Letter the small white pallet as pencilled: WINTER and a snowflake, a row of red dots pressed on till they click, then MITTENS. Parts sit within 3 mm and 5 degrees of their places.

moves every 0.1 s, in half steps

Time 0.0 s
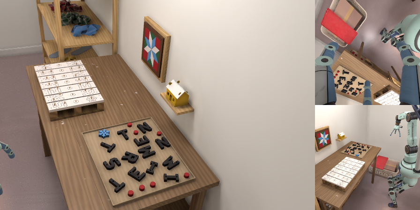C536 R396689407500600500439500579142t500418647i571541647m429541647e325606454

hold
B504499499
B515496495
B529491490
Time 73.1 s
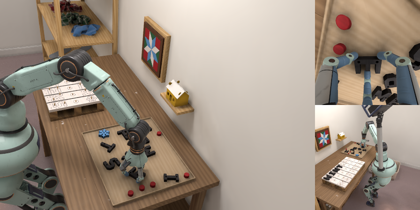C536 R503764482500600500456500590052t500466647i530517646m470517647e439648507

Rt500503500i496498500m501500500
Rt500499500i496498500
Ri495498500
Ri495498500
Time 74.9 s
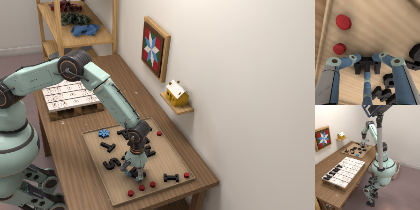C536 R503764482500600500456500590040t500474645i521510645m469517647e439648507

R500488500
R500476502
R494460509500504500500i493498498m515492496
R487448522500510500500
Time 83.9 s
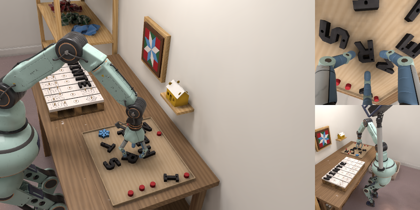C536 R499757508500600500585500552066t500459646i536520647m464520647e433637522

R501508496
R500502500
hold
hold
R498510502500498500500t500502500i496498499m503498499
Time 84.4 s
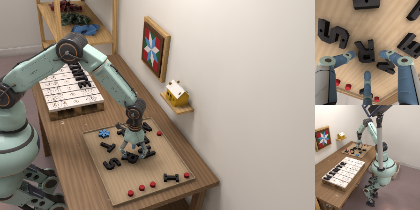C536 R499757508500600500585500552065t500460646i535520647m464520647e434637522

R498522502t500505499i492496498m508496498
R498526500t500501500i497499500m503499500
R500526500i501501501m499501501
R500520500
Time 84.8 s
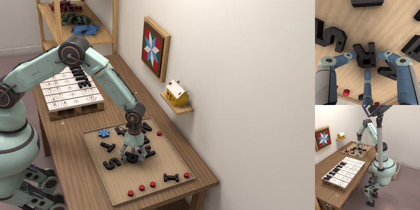C536 R498763508500600500585500553059t500461646i532519647m468519646e436640521

R500512500
R500506500m499500500
hold
hold
Rt500504501i495497500m504497500
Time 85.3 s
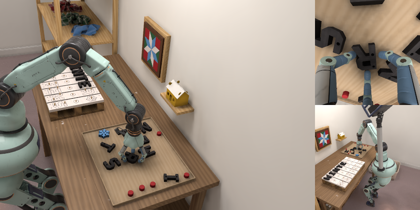C536 R498764508500600500585500553061t500461646i533519647m466519647e436641521

hold
Rt500505500i495497500m504498500
Rt500506500i495497500m505498500
Rt500506500i495497500m504498500
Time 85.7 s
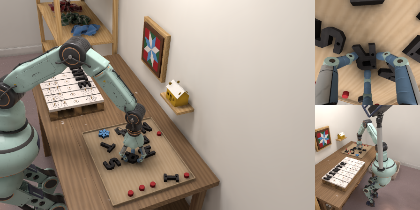C536 R498764508500600500585500553048t500468647i527516647m472516647e436641521

Rt500505500i495497500m504498500
Rt500501500i500499500m504497500
Ri500499499m504497500
Rt500504499i495496498m503498499
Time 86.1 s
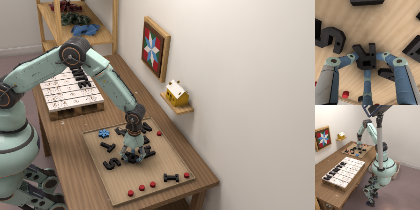C536 R498764508500600500585500553045t500468647i526516647m475514647e436641521

Rt500509497i490494496m506497497
Rt500512496i486492495m509495496
Rm510494496
Ri488491495
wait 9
R500498500
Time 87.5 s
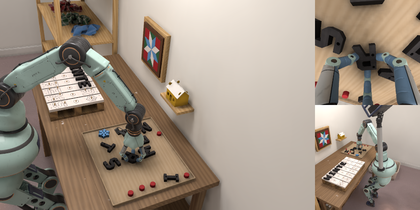C536 R498764508500600500585500553042t500470647i524515647m475514646e436641521

R500490500
R500476502
R494460507500498500500
R488450518500494500500
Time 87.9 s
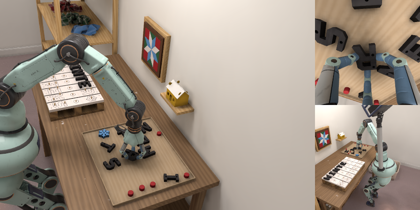C536 R498759509500600500585500553042t500470647i524515647m475514646e434638522

R472450543500490500500
R455454570502488500500i489490496
R443462588502484500500
R436468599500480502500
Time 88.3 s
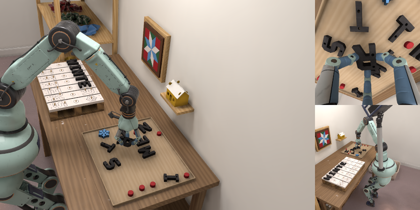C536 R489749523501600500579499561042t500470647i525515647m476514646e424627529

R434474599500480502500
R436476599500478502500
R436476599502476502500
R436476601502476500500
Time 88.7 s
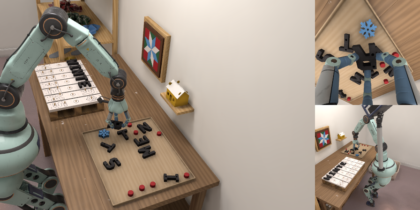C536 R475743545500600500568500574042t500470647i525515647m476514646e413619538

R436478599502476500500
R434478599502474502500
R436478601500474502500
R436478601500476502500
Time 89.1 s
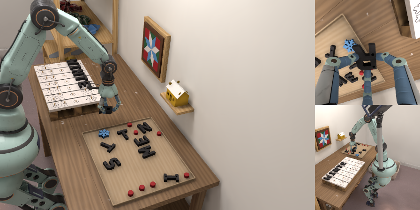C536 R460738568501600499552500585042t500470647i525515647m476514646e402614544

R436482599502476502500
R436488599502476500500
R435492603502476500500
R435496603502478502500
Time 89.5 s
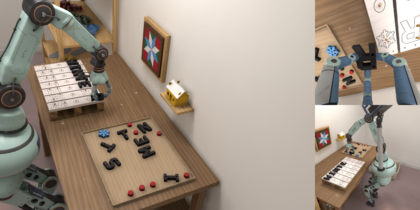C536 R446735590501600499536500593042t500470647i525515647m476514646e396613550

R435500603502480502500
R439506597502484500500
R447514585502486500500
R459522567502490502500
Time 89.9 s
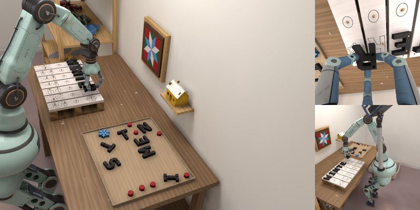C536 R433736611501600499523500597042t500470647i525515647m476514646e394615558

R477526540502494502500m509493496
R490524518502496500500
R497512504
hold
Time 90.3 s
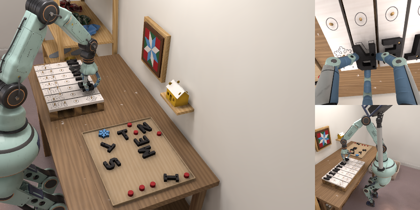C536 R429741616500600500519500598042t500470647i525515647m476514646e395618563

hold
hold
R502504502500498502500
R503508505501496504500
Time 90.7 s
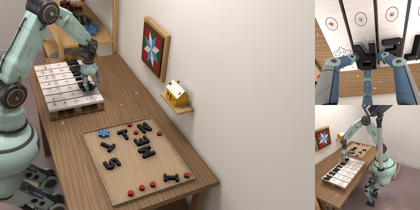C536 R429741617499600500518500598042t500470647i525515647m476514646e396618563

R503510505501496504500
R502508502
R500508500
R500510500
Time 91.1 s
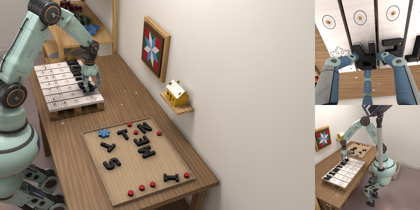C536 R430743617498600501517500599042t500470647i525514647m476514646e397619564

R500510500i488491495m508493497
R500510500
R500510500
R500510500
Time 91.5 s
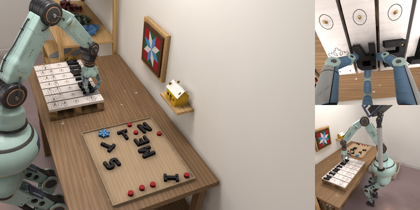C536 R429746617498600501517500599042t500470647i525514647m476514646e398620565

R500508500
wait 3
Rt500507498i492494497m505496498
Rt500502500i498499500m501499500
Rt500498500i501501500m499501500
Rt500496500i503502500m497502500
Rt500494500i507504500m494503500
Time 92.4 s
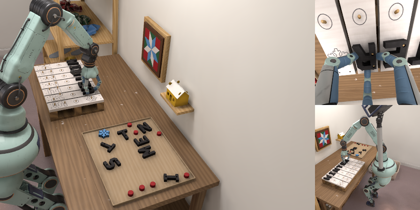C536 R430746617498600501517500599046t500467647i526516647m474515646e398620566

Rt500494499i507503499m494503500
Rt500498499i504502499
hold
Rt500501500
hold
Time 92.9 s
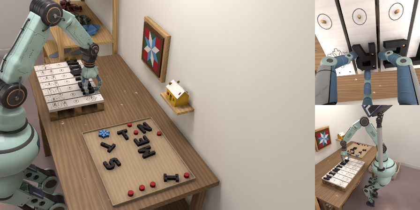C536 R429746617498600501517500599057t500463646i532519646m468518646e398620566

R500496500
R500486500
R502472498
R504460489500506500500
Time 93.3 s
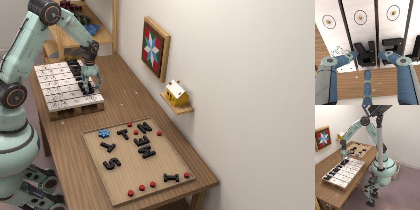C536 R430742617498600501518500598057t500463646i532519646m468518646e397619564

R512454472500516500500i500499500
R525462442500528500500
R539476414500540500500
R547490393498550500500
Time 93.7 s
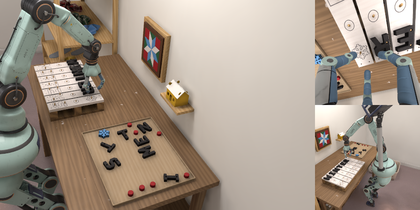C536 R436735602498600502542499591057t500463646i532518646m468518646e394614554

R551500386498560500500
R549510386498564500500
R551520384496568499500
R551532386496570499500
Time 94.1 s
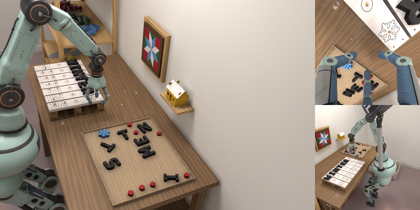C536 R447738576499600502580500560057t500463646i532518646m468518646e395611546

R549544394496566499500
R546554397496562499500
R543558405498554500500
R535558420498544498500
